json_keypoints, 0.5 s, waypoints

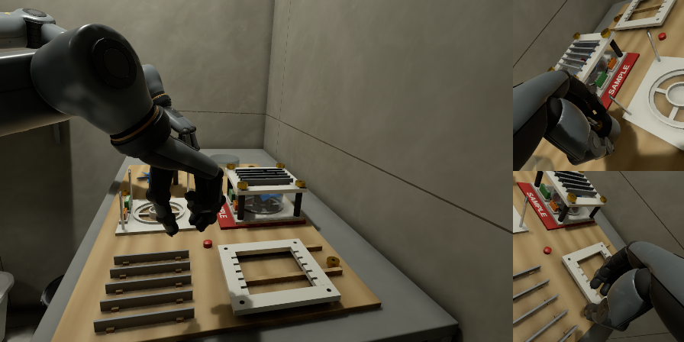R 617 -190 970, 0 0 -100, 90 43 0, 21, tips 17 28 123, 25 66 125, 6 66 124, -13 40 67. L 616 227 944, 1 0 -100, -87 50 0, 31, tips 16 -21 123, 26 -69 125, 6 -68 125, -13 -42 57. Base. Camera 602 -574 1171, 27 91 -31, 96 -26 7
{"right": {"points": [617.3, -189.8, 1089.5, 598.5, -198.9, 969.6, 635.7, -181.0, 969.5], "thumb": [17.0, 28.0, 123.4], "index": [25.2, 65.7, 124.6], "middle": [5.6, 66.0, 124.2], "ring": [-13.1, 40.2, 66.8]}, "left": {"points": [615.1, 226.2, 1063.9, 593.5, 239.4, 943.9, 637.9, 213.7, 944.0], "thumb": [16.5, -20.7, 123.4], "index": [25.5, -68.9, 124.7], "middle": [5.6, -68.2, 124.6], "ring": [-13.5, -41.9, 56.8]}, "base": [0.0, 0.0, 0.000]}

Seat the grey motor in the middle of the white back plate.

{"right": {"points": [617.3, -190.1, 1089.4, 598.5, -199.1, 969.4, 635.6, -181.3, 969.4], "thumb": [17.0, 27.7, 123.4], "index": [25.1, 65.9, 124.7], "middle": [5.6, 65.4, 124.5], "ring": [-13.1, 40.7, 66.6]}, "left": {"points": [575.0, 120.2, 1047.5, 559.5, 129.2, 927.4, 591.3, 110.8, 927.6], "thumb": [19.4, -46.9, 116.1], "index": [24.5, -55.5, 120.9], "middle": [5.6, -55.9, 120.2], "ring": [-13.2, -41.2, 57.2]}}
